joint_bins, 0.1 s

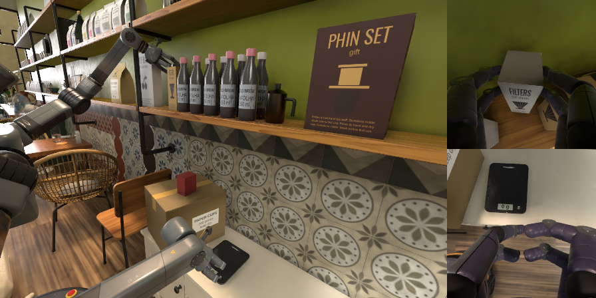R joints -41 50 40 109 -113 62 -104, 510 -523 162, 51 4 -86, 8 -100 0, 0, tips 0 0 176, 22 14 130, -22 13 130, -22 -13 130. L joints 114 16 -46 45 -122 82 -82, 829 85 904, 83 -24 -50, -27 -96 1, 67, tips 22 44 176, 22 -42 175, -22 -44 175, -22 42 176. Torso joints 470. Camera 85 -943 789, 73 63 -27, 66 -75 3

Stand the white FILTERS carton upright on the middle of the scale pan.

128 128 128 128 128 128 128 0 128 128 128 128 128 128 128 128 128 128 128 128 127 134 128 143 130 135 136 87 128 128 128 128 128 128 128 128 128 128 128 128 128
